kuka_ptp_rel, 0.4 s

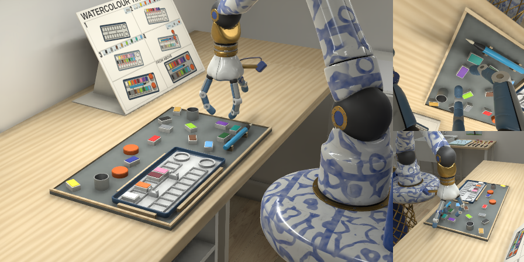R joints 38 30 8 101 -6 49 -113, 456 -247 56, -1 -1 -100, 7 100 -1, 101, tips 0 -112 126, 28 16 146, -27 16 147. Torso joints 528. Base. Camera -178 1164 716, 41 -81 -42, -89 -45 0

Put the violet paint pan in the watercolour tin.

PTP_REL {A1 -0.50, A2 2.07, A3 -0.31, A4 -0.04, A5 -0.32, A6 -2.02, A7 0.98}
